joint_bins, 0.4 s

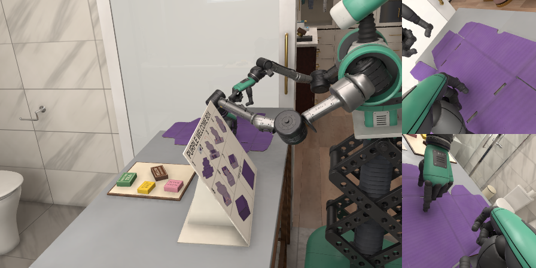R joints 44 37 -32 109 52 -71 6, 544 -108 95, 10 12 -99, 81 57 15, 29, tips 16 16 107, 16 77 107, 6 44 74, -10 40 66, -21 39 60. L joints 60 21 -44 69 79 -87 -71, 555 76 18, 7 2 -100, 19 98 3, 55, tips 15 1 124, 15 -94 126, 6 -44 74, -10 -40 66, -21 -39 60. Torso joints 243. Base. Camera 170 1505 645, 31 -87 -38, -95 -31 -8

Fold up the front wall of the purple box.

91 128 120 192 52 105 223 78 128 128 128 128 128 128 128 128 128 128 128 128 128 128 128 128 128 128 128 128 128 128 153 128 128 128 127 127 127 128 128 128 128 128 128 128 128 128 128 128 128 128
